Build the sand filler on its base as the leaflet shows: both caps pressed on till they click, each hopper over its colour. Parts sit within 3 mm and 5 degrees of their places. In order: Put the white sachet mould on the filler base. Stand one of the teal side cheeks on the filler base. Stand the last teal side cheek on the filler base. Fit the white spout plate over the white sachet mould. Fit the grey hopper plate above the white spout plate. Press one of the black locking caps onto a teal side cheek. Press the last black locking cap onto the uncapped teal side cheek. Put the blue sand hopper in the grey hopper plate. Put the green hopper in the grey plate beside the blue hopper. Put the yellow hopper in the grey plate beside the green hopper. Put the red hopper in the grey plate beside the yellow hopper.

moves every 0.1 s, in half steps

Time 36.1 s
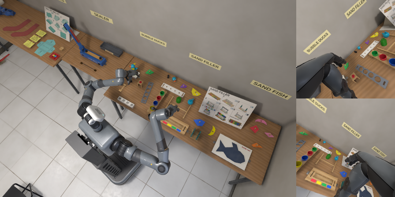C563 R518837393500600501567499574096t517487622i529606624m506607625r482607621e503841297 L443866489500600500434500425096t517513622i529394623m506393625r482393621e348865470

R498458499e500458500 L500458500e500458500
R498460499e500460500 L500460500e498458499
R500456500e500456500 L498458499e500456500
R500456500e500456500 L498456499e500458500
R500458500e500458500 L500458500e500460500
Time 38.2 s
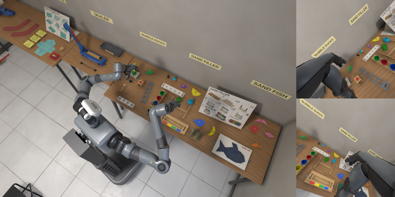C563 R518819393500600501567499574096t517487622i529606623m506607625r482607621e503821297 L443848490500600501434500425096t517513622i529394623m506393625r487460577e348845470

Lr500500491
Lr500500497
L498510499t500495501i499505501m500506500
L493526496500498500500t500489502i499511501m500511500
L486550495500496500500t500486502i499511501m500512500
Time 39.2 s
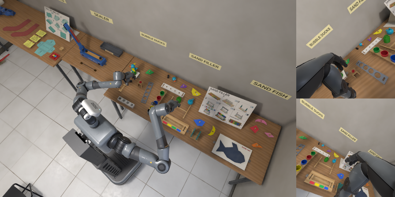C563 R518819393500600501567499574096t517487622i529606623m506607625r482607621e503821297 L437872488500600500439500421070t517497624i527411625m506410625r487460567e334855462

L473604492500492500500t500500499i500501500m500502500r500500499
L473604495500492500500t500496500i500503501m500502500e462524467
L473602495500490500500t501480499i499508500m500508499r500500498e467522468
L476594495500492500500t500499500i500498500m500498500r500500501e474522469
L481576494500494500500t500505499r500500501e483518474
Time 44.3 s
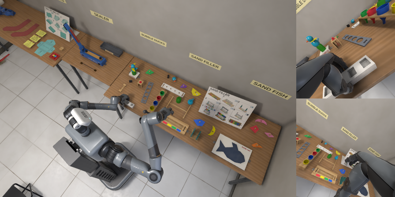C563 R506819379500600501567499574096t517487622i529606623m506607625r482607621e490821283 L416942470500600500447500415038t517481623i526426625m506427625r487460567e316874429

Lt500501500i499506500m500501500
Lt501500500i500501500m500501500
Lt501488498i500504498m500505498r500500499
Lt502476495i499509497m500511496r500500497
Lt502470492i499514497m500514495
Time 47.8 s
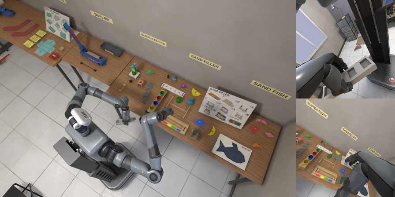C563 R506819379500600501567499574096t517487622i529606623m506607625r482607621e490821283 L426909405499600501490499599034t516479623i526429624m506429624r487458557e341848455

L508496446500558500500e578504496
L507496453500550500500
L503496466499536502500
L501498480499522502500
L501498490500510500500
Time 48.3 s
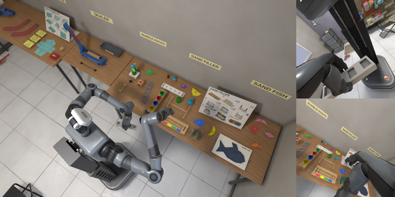C563 R506819379500600501567499574096t517487622i529606623m506607625r482607621e490821283 L427909395499600501525499597034t516479623i526429624m506429624r487458557e357849453

L500498497
hold
hold
B500500499
B500500493
B500500481
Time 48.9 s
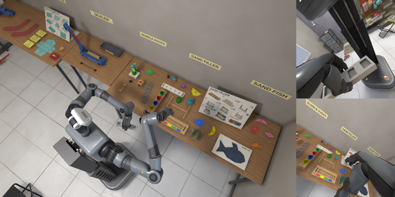C563 R506819378500600501568499573096t517487622i529606623m506607625r482607621e490821282 L428909394499600502527499596034t516479623i526429624m506429624r487458557e358849453

B500500466
R501500496 B500500452
R503500492 L502500497500502500500 B500500442
L502500497 B500500434
B500500429
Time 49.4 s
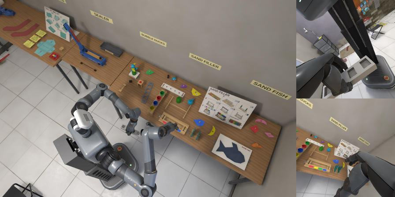C563 R512819349500600501581499558096t517487622i529606623m506607625r482607621e478821262 L438909381499600501546499589034t516479623i526429624m506429624r487458557e379849453

R498498499 L498498499t504472492m500514496r500499499 B500500425
B500500424
B500500425
R498500499 B500500430
B500500437
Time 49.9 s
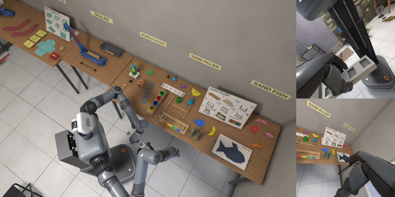C563 R510819310501600501594499534096t517487622i529606623m506607625r482607621e454821235 L448909361500600502568499573034t517480623i526429624m506429625r486457556e411849446

B500500447
B500500459
R499498504 B500500472
B500500485
R501500506 L499500504 B502500497
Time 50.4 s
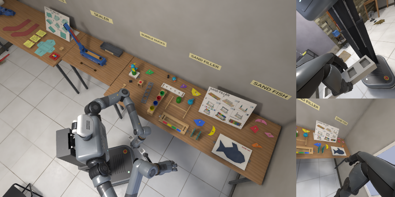C563 R506819294501600501597499523096t517487622i529606623m506607625r482607621e439821224 L450909351500600502576499565034t517480623i526429624m506429625r486457556e426849439

B509500504
B518500509
B528500513
B537501518
B546501521
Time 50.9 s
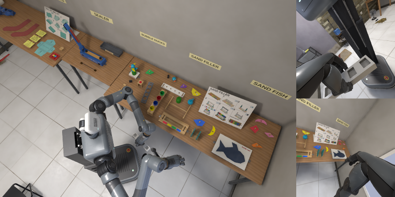C563 R521819304501600501596499527096t517487622i529606623m506607625r482607621e454821229 L463909359500600502573499568034t517480623i526429624m506429625r486457556e433849444

R505502505 B553501523
L504500503500498500500 B558501524
B563502527
B566502528
L500500502 B568502528
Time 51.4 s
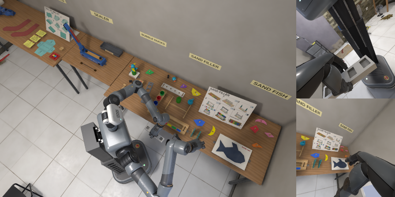C563 R556819329501600501593499537096t517487622i529606623m506607625r482607621e495821247 L492909377500600502566498575034t517480623i526429624m506429625r486457556e453849459

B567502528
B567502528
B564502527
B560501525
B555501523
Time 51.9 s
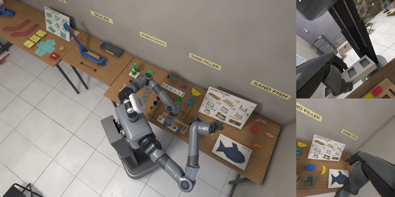C563 R589819358500600500589499546096t517487622i529606623m506607625r482607621e537821271 L521909400500600502558499582034t517480623i526429624m506429625r486457556e473849477

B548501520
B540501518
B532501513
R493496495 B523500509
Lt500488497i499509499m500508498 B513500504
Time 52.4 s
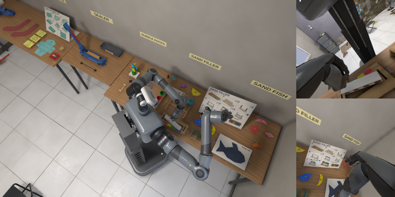C563 R605819374500600500586500551096t517487622i529606623m506607625r482607621e561821286 L535909413500600501553499585000t520454616i525442621m506443620r486457556e484849488

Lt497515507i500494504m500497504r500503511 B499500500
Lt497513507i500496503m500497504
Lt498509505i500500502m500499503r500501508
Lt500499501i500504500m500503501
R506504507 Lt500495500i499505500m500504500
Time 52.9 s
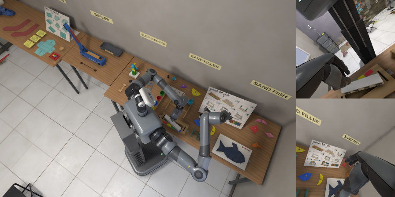C563 R603818372501600501586499551096t517487622i529606623m506607625r482607621e560821286 L533908411500600502553498585007t517465624i525441625m506442625r487460567e484849488

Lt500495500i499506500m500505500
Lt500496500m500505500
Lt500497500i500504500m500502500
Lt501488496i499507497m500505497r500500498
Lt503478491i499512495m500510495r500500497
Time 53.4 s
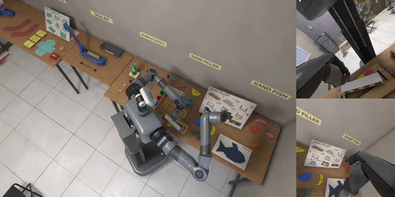C563 R603819373501600501586499551096t517487622i529606623m506607625r482607621e561821286 L533909411500600502553498585000t517457623i524447624m506449624r487460566e484849488

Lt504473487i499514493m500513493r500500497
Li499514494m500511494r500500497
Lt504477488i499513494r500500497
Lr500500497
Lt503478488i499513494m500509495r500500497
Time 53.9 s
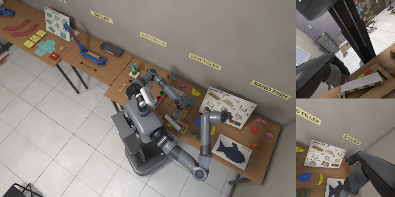C563 R604819373501600501586499551096t517487622i529606623m506607625r482607621e561821286 L533909412500600502553499585000t516455622i524447624m506451623r487460561e484849488

Lt503480489i499512495m500508496
Lt502486492i500506498
Lt500502499i501488503m500511486
Lt498528504i503471504m500510471r500500502
Lt498550502i505452499m500506463r500500505
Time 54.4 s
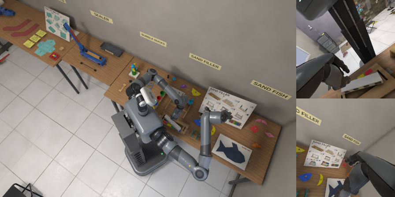C563 R604819373501600501586499551096t517487622i529606623m506607625r482607621e561821286 L533909412500600502553499585010t516470624i526426628m506461601r487460560e484849488

Lt497547500m500496467r500501506
Lt501534496i503476495m500495484r500500505
hold
Lm500499497
hold
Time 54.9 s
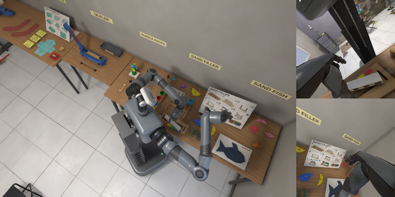C563 R604819373501600501586499551096t517487622i529606623m506607625r482607621e561821286 L533909412500600502553499585073t516514621i529393623m506455577r487460566e484849488

hold
L502502501500492504500t501495502i500502501
L505506502500482511500t500486502i499507502m500501499
L508512506501470518500t500482502i499512502
L512516507502458525500t500486500i499511500
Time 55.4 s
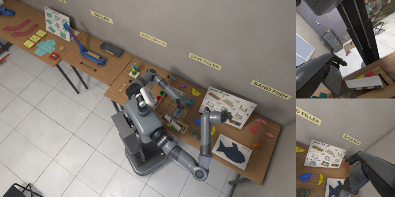C563 R604819373501600501586499551096t517487622i529606623m506607625r482607621e561821286 L534911413489599501538503592051t516499624i528406627m506456575r487460566e484850488

L514518508500452529500t500489500i499507499
L516518509500448530500t500488500
L513518510502448531500t500485500i499506499
L513520510502448531500t500488500i499510500
L513520510502448531500i499510500
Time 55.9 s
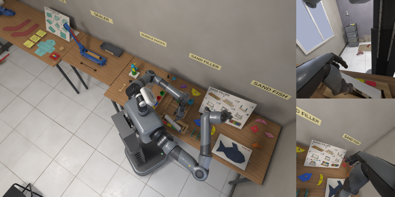C563 R604819373501600501586499551096t517487622i529606623m506607625r482607621e561821286 L537916415463592490489506599027t517480624i527418625m506456575r487460566e481854487

L514520513502446531500t500501500i499511500
L514520513502448531500t500501500i499510500e482504505
L512522512500448530500t500499500i499506500e482502507
L512522512502448531500t500501500
L510522513502448531500t501493499i500508498m500500499
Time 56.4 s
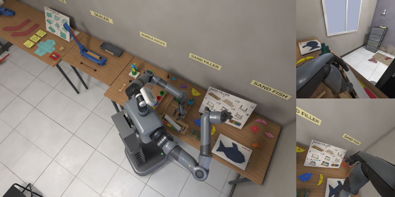C563 R604819373501600501586499551096t517487622i529606623m506607625r482607621e561821286 L540921417447579468443494582022t517480624i526429625m506456575r487460566e476856488

L510528513502448529500t500498500i500501500m500501500
L510536513500450529500i500499500
L508554508501462522500m500500501
L505566504501476513500
L502554501
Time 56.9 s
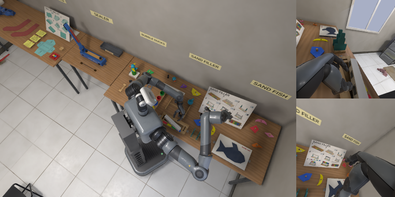C563 R604819373501600501586499551096t517487622i529606623m506607625r482607621e561821286 L542932419446568450421480558019t517478624i526429625m506456575r487460566e472860487

L500534500
L500516500
L499506502
hold
L498500499
hold
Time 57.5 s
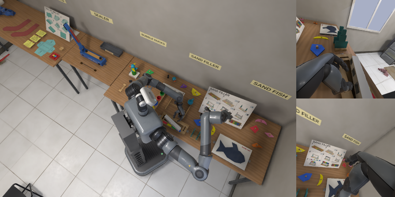C563 R604819373501600501586499551096t517487622i529606623m506607625r482607621e561821286 L542937419446568450421480558019t517478624i526429625m506456575r487460566e473862485

hold
L500500500t500498500i500502500
L498502499t501494499i500505499m500500499
L495504496499502497500t500498500i500502500
L493506495
L493506495499502497500
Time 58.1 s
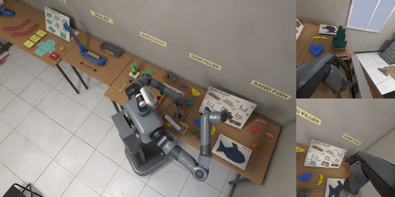C563 R604819373501600501586499551096t517487622i529606623m506607625r482607621e561821286 L541938418447569450421481558015t517475624i525432625m506456575r487460566e472863485

L493506495498502499500
L493506495498502499500
L493506495499504497500
L493506495499504497500
L493506495499502497500
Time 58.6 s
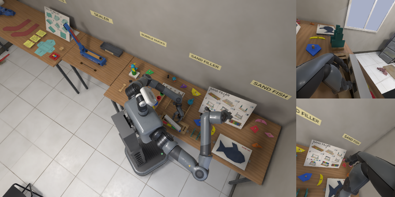C563 R604819373501600501586499551096t517487622i529606623m506607625r482607621e561821286 L539940417447569451423483561015t517476624i525432625m506456575r487460566e471864484

L493506497498502499500
L493506497498502499500
L493504495
L492502492
L492500492
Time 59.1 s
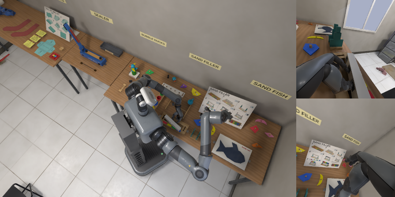C563 R604819373501600501586499551096t517487622i529606623m506607625r482607621e561821286 L537941415447569451423484562015t517476624i525432625m506456575r487460566e470865484

L492500492
L492500494
L492502494e498496504
L493502495
L495502496
